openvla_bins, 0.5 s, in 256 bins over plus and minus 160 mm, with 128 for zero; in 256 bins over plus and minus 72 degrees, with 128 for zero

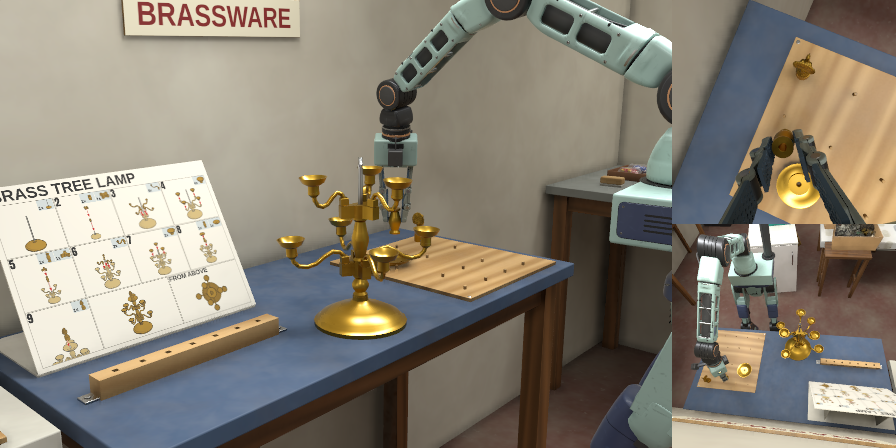R 137 -28 1687, 2 92 40, 100 2 -9, 29. Base. Camera 460, -1 -97 -23

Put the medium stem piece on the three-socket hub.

109 85 39 128 115 124 30 128 128 128
